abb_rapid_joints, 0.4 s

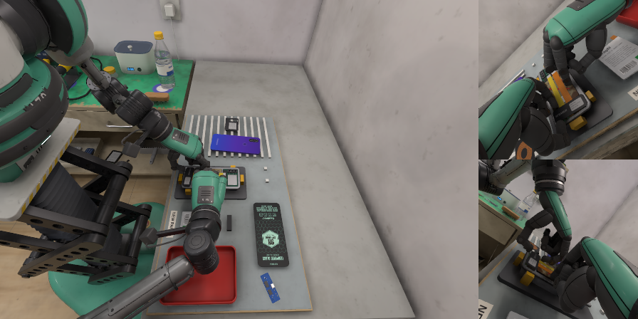R joints 22 33 -33 101 108 -59 -77, 404 4 51, -1 65 -76, 0 76 65, 0, tips 21 44 81, 18 46 124, 6 44 74, -10 40 66, -22 38 60. L joints 10 23 -44 136 -9 -94 44, 360 52 38, 0 0 -100, -100 6 0, 13, tips 18 -27 106, 17 -67 108, 7 -44 74, -10 -40 66, -21 -39 60. Torso joints 218. Base. Camera 457 -335 538, 6 65 -75, 100 -2 6
T_ROB_R: MoveAbsJ [22.3,33.3,-32.6,101.1,107.9,-59.0,-76.9], vmax, fine, tool0;
T_ROB_R: g_MoveTo 0.0;
T_ROB_R: Set_thumb [20.7,44.2,80.5];
T_ROB_R: Set_index [17.5,45.7,123.6];
T_ROB_R: Set_middle [6.1,43.8,74.2];
T_ROB_R: Set_ring [-9.8,40.0,66.1];
T_ROB_R: Set_little [-22.3,38.4,59.5];
T_ROB_L: MoveAbsJ [9.9,22.7,-43.8,136.1,-9.1,-94.0,43.8], vmax, fine, tool0;
T_ROB_L: g_MoveTo 13.2;
T_ROB_L: Set_thumb [17.7,-27.1,106.3];
T_ROB_L: Set_index [17.4,-66.7,107.5];
T_ROB_L: Set_middle [6.6,-44.0,73.7];
T_ROB_L: Set_ring [-10.1,-40.1,66.3];
T_ROB_L: Set_little [-21.3,-39.0,59.6];
Set_torso [218.2];
Set_base [0.0,0.0,0.0];

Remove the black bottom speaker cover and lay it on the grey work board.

T_ROB_R: MoveAbsJ [22.4,32.9,-32.9,100.1,107.5,-59.1,-77.5], vmax, fine, tool0;
T_ROB_R: Set_thumb [20.8,44.3,80.6];
T_ROB_R: Set_index [16.9,40.3,121.0];
T_ROB_R: Set_middle [6.2,43.7,73.8];
T_ROB_R: Set_ring [-10.2,39.8,66.4];
T_ROB_L: MoveAbsJ [9.9,22.8,-43.6,135.9,-8.9,-93.7,43.8], vmax, fine, tool0;
T_ROB_L: g_MoveTo 6.9;
T_ROB_L: Set_thumb [17.7,-32.1,106.3];
T_ROB_L: Set_index [17.5,-62.5,108.2];
T_ROB_L: Set_middle [6.6,-44.0,73.9];
T_ROB_L: Set_ring [-10.1,-40.1,65.9];
T_ROB_L: Set_little [-21.4,-39.5,59.2];
Set_base [0.1,0.1,0.0];
